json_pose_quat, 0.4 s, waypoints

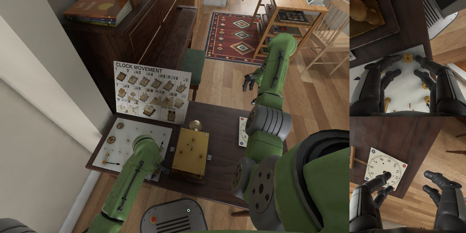R 520 -500 204, 0 0 -100, 100 0 0, 69, tips 18 -43 146, 18 43 147, -18 43 147, -18 -43 147. L 323 37 24, 0 0 -100, -70 72 0, 28, tips 19 22 146, 18 -22 147, -18 -22 146, -18 22 146. Base. Camera 103 -17 761, 55 -12 -82, -21 -98 0
{"right": {"position": [0.520, -0.500, 0.204], "rotation": [0.001, -0.707, -0.707, -0.001], "gripper": 0.069, "thumb": [0.018, -0.043, 0.146], "index": [0.018, 0.043, 0.147], "middle": [-0.018, 0.043, 0.147], "ring": [-0.018, -0.043, 0.147]}, "left": {"position": [0.323, 0.037, 0.024], "rotation": [0.000, -0.376, 0.927, 0.000], "gripper": 0.028, "thumb": [0.019, 0.022, 0.146], "index": [0.018, -0.022, 0.147], "middle": [-0.018, -0.022, 0.146], "ring": [-0.018, 0.022, 0.146]}, "base": [0.000, 0.000, 0.000]}

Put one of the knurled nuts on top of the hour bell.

{"right": {"position": [0.521, -0.500, 0.204], "rotation": [0.005, -0.706, -0.708, -0.006], "ring": [-0.018, -0.044, 0.147]}, "left": {"rotation": [0.000, -0.374, 0.928, 0.000], "gripper": 0.017, "thumb": [0.019, 0.016, 0.146], "index": [0.018, -0.016, 0.147], "middle": [-0.018, -0.017, 0.146], "ring": [-0.018, 0.016, 0.146]}}
